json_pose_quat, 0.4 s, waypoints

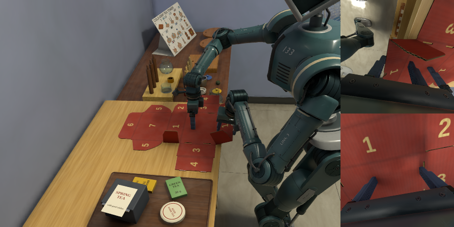R 449 -147 15, 2 0 -100, -8 -100 0, 109. L 311 -22 41, 17 -27 -95, 97 -10 21, 58. Base. Camera 404 1023 878, 11 -81 -57, -99 -6 -10
{"right": {"position": [0.449, -0.147, 0.015], "rotation": [0.000, 0.999, -0.042, 0.011], "gripper": 0.109}, "left": {"position": [0.311, -0.022, 0.041], "rotation": [0.160, 0.742, 0.650, -0.025], "gripper": 0.058}, "base": [0.000, 0.000, 0.000]}

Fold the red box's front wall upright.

{"right": {"position": [0.446, -0.148, 0.005], "rotation": [-0.004, 0.999, -0.040, 0.007], "gripper": 0.110}, "left": {"position": [0.332, -0.026, 0.075], "rotation": [0.169, 0.737, 0.654, -0.025], "gripper": 0.034}}
